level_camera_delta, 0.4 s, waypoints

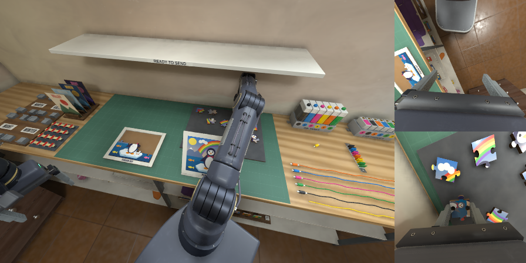R 266 625 717, 0 100 0, -43 0 -90, 45. L -426 434 129, 0 100 0, -60 0 -80, 110. Base. Head -53 49. Camera 674, 0 75 66, 100 0 0

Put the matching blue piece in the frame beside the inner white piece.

R423487520500570500490 L500500500500500500500 B500500500
